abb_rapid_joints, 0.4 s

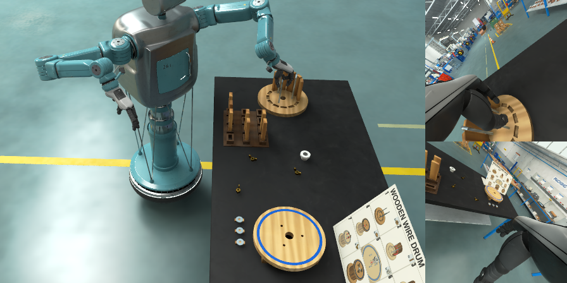R joints 93 107 -65 133 -92 72 -151, 358 -419 1103, 0 0 -100, 100 0 0, 96, tips 15 -12 123, 21 106 124, 4 106 125. L joints 118 38 -115 93 70 -92 111, 576 301 1041, 1 2 -100, -52 -85 -3, 17, tips 15 -25 124, 15 -69 126, 6 -44 74. Torso joints 305. Base. Camera 1451 -1032 2157, -51 51 -69, 69 72 2
T_ROB_R: MoveAbsJ [92.9,106.6,-64.6,132.8,-92.0,71.9,-150.9], vmax, fine, tool0;
T_ROB_R: g_MoveTo 96.0;
T_ROB_R: Set_thumb [15.0,-11.9,123.1];
T_ROB_R: Set_index [21.2,105.6,124.2];
T_ROB_R: Set_middle [4.1,106.2,125.3];
T_ROB_L: MoveAbsJ [117.9,38.2,-114.5,92.8,69.6,-91.7,111.4], vmax, fine, tool0;
T_ROB_L: g_MoveTo 16.8;
T_ROB_L: Set_thumb [14.6,-24.5,124.1];
T_ROB_L: Set_index [15.0,-68.7,125.8];
T_ROB_L: Set_middle [6.2,-43.8,74.5];
Set_torso [305.4];
Set_base [0.0,0.0,0.0];

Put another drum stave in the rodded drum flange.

T_ROB_R: MoveAbsJ [93.0,106.6,-64.5,132.7,-91.8,71.9,-151.0], vmax, fine, tool0;
T_ROB_L: MoveAbsJ [114.4,24.2,-111.9,85.6,71.2,-89.7,111.2], vmax, fine, tool0;
T_ROB_L: g_MoveTo 17.0;
T_ROB_L: Set_thumb [14.7,-24.3,124.2];
T_ROB_L: Set_index [14.7,-68.2,125.7];
T_ROB_L: Set_middle [6.0,-44.0,74.7];
Set_base [0.2,-0.1,0.0];
